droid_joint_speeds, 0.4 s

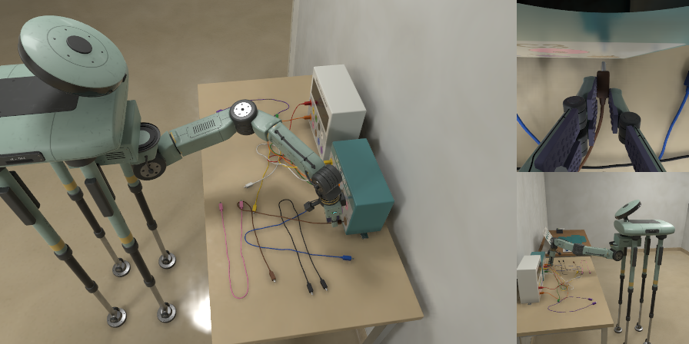R joints -17 104 95 78 -92 -81 -62, 837 -230 60, 24 0 -97, 1 -100 0, 12. Torso joints 603. Base. Camera 477 -896 1175, 9 63 -77, 99 -14 0

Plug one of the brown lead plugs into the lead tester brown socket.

[0.08, -0.03, 0.01, -0.19, 0.02, -0.01, 0.09, 1.00, 0.000, -0.001, 0.000, 0.000]
